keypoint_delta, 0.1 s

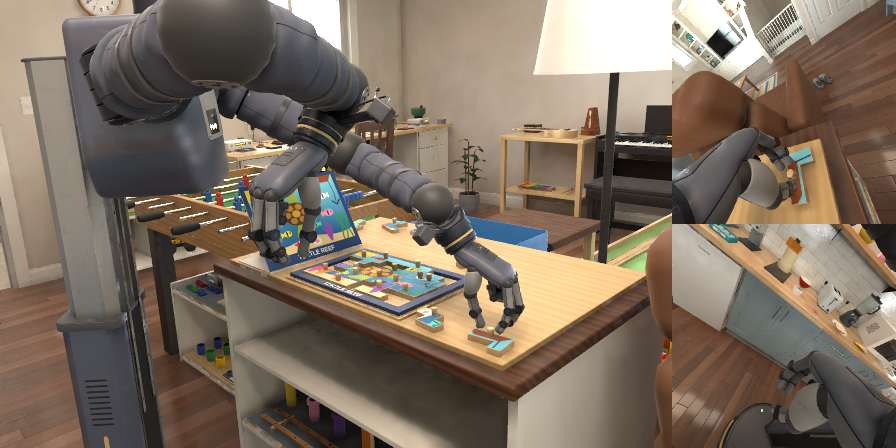R -68 219 709, 0 100 0, -80 0 -60, 19, tips 15 30 124, 24 64 125, 6 64 126, -10 41 66, -22 39 59. L 239 423 905, 0 100 0, -88 0 47, 18, tips 14 -30 124, 24 -63 125, 6 -63 125, -10 -41 66, -21 -39 60. Base. Camera 473, -1 25 97, 100 5 0

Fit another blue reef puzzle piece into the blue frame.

R500500500504500503496500497t499500500m500500500r500500500l500500500 L500510500508500495490500504t500495500i500504500m500504500r500500500l500500500 B500500500
